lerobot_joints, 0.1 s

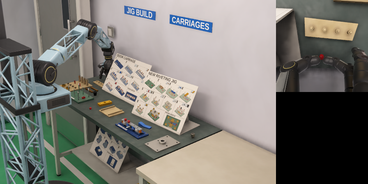R joints -24 67 14 57 -17 53 -49, 841 450 31, 7 2 -100, 4 100 2, 7, tips 0 -17 158, 30 101 174, 0 13 160, -30 98 175. Torso joints 529. Base. Camera -752 -1840 1011, 59 72 -36, 77 -64 0
{"j1.pos": -23.9, "j2.pos": 67.3, "j3.pos": 14.0, "j4.pos": 57.1, "j5.pos": -17.3, "j6.pos": 53.5, "j7.pos": -48.5, "grip.pos": 4, "thumb_x.pos": 0.0, "thumb_y.pos": -17.2, "thumb_z.pos": 158.3, "index_x.pos": 30.3, "index_y.pos": 100.6, "index_z.pos": 174.2, "middle_x.pos": 0.0, "middle_y.pos": 12.6, "middle_z.pos": 160.5, "ring_x.pos": -30.3, "ring_y.pos": 98.2, "ring_z.pos": 175.2, "t1.pos": 528.7, "forward.pos": 0.0, "left.pos": 0.0, "turn_left.pos": 0.0}

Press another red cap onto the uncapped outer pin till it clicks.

{"j1.pos": -25.8, "j2.pos": 64.7, "j3.pos": 13.5, "j4.pos": 59.1, "j5.pos": -17.9, "j6.pos": 54.8, "j7.pos": -47.2, "grip.pos": 0, "thumb_x.pos": 0.0, "thumb_y.pos": -10.2, "thumb_z.pos": 153.9, "index_x.pos": 30.3, "index_y.pos": 100.0, "index_z.pos": 174.6, "middle_x.pos": 0.0, "middle_y.pos": 0.9, "middle_z.pos": 153.4, "ring_x.pos": -30.3, "ring_y.pos": 97.4, "ring_z.pos": 175.6, "t1.pos": 528.8, "forward.pos": 0.1, "left.pos": 0.0, "turn_left.pos": 0.0}
